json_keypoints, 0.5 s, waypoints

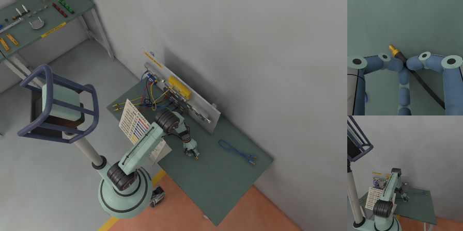R 425 -138 791, -4 -58 -82, 5 81 -58, 6, tips 0 -12 130, 11 5 132, -8 3 132. Base. Camera 66 -338 2278, 28 32 -90, 72 -69 -2
{"arm": {"points": [430.0, -68.7, 888.7, 424.0, -148.8, 798.5, 425.3, -127.2, 783.2], "thumb": [0.0, -12.5, 130.0], "index": [11.3, 4.8, 131.8], "middle": [-8.4, 2.9, 132.3]}, "base": [0.0, 0.0, 0.000]}

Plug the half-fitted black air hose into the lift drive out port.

{"arm": {"points": [427.5, -64.1, 908.1, 428.4, -142.5, 816.7, 427.9, -126.3, 805.0], "thumb": [0.0, -6.9, 127.9], "index": [-0.7, -0.3, 124.1], "middle": [3.8, -2.4, 123.7]}, "base": [-0.2, 0.0, 0.000]}
